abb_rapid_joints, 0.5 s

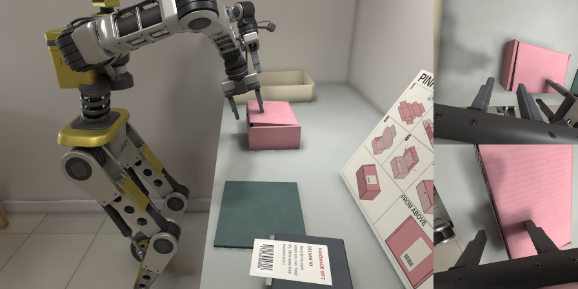R joints 108 11 -120 100 88 -60 -1, 447 -13 869, 25 0 -97, 97 0 25, 70. L joints 85 52 -78 104 90 -77 52, 485 172 960, 22 -30 -93, -3 -95 30, 40. Torso joints 368. Base. Camera 424 -977 1230, -8 89 -44, 100 6 -6
T_ROB_R: MoveAbsJ [108.0,11.2,-120.2,100.4,87.9,-60.3,-1.0], vmax, fine, tool0;
T_ROB_R: g_MoveTo 70.1;
T_ROB_L: MoveAbsJ [85.3,52.3,-77.8,104.4,90.3,-77.1,51.6], vmax, fine, tool0;
T_ROB_L: g_MoveTo 40.2;
Set_torso [368.0];
Set_base [0.0,0.0,0.0];

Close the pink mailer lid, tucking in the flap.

T_ROB_R: MoveAbsJ [105.7,11.0,-119.4,96.7,92.6,-61.4,-6.4], vmax, fine, tool0;
T_ROB_R: g_MoveTo 69.8;
T_ROB_L: MoveAbsJ [87.5,52.2,-79.8,103.3,92.7,-76.6,50.9], vmax, fine, tool0;
Set_torso [361.6];
Set_base [-0.2,0.0,0.0];
